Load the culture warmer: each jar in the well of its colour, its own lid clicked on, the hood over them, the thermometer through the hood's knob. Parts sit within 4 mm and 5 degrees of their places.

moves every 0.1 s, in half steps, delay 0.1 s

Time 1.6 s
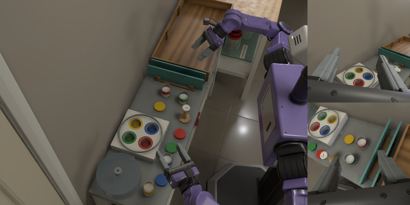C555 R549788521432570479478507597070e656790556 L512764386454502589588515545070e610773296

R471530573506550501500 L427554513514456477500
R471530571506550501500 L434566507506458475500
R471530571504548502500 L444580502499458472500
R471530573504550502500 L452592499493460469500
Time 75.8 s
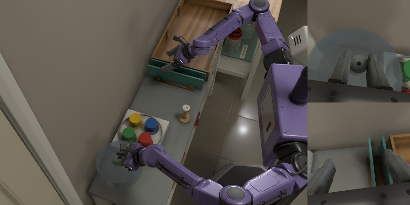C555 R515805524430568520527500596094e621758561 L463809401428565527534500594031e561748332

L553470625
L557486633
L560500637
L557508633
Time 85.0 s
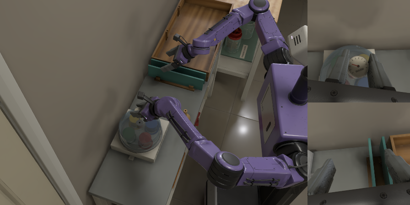C555 R515805524430568520527500596094e621758561 L481797448438568540553499585036e555740355

hold
L500502500
L500504500
L500506500
L502508500
L502510500
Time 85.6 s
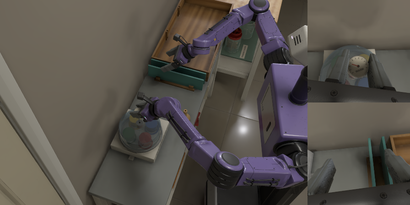C555 R515805524430568520527500596094e621758561 L481797448438568539553499585036e555740355

L502510500
L500510500
L500510500
L500510500
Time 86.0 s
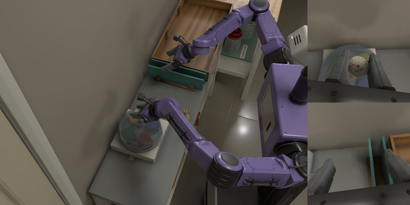C555 R515805524430568520527500596094e621758561 L481799448438568539553499585036e555741355

hold
hold
hold
hold
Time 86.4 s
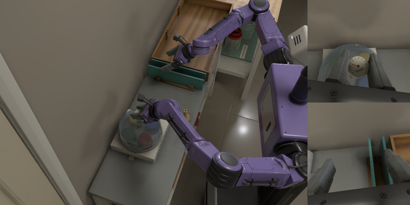C555 R515805524430568520527500596094e621758561 L481800448438568539553499585036e555741355

L500510500
L500524500
L500542500
L500556500
L500564500
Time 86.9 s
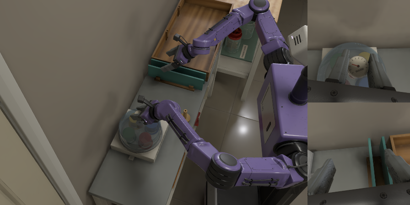C555 R515805524430568520527500596094e621758561 L481803448438568539553499585036e554742356

L502566500
L502556500
L502546500
hold
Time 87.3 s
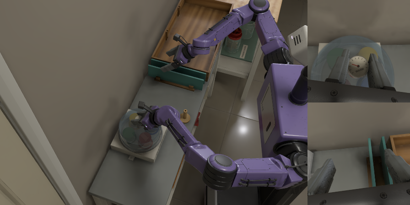C555 R515805524430568520527500596094e621758561 L481814448438568539553500585036e552747357

L500514500
hold
hold
hold
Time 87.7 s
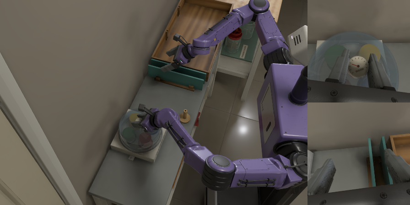C555 R515805524430568520527500596094e621758561 L481817448438568539553500585036e552749357

L502500500500500500516
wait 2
L500500498
L504492496
L509482493
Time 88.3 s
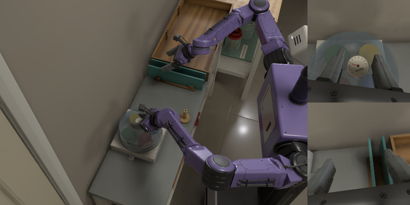C555 R515805524430568520527500596094e621758561 L482817448438568539553500585052e552749357

L524464483
L542444474
L561432462500500500540e533444446
L574424454500500502540
